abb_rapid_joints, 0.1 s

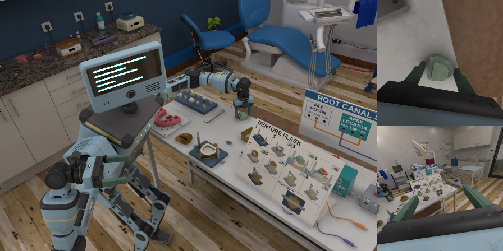R joints 50 61 59 138 -78 83 11, 326 -369 1274, 87 48 -7, 48 -86 13, 110. L joints 100 72 -72 79 -96 90 130, 499 562 870, -1 1 -100, 82 57 0, 70. Torso joints 387. Base. Camera 844 -921 1969, -35 72 -61, 93 37 -9
T_ROB_R: MoveAbsJ [49.5,60.7,59.1,138.0,-77.5,83.2,10.9], vmax, fine, tool0;
T_ROB_R: g_MoveTo 110.0;
T_ROB_L: MoveAbsJ [99.6,72.4,-71.8,78.9,-95.8,89.6,130.1], vmax, fine, tool0;
T_ROB_L: g_MoveTo 69.6;
Set_torso [387.2];
Set_base [0.0,0.0,0.0];

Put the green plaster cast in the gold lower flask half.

T_ROB_L: MoveAbsJ [99.7,72.3,-71.7,78.4,-95.4,89.9,129.6], vmax, fine, tool0;
T_ROB_L: g_MoveTo 29.6;
Set_base [-0.1,-0.1,0.0];
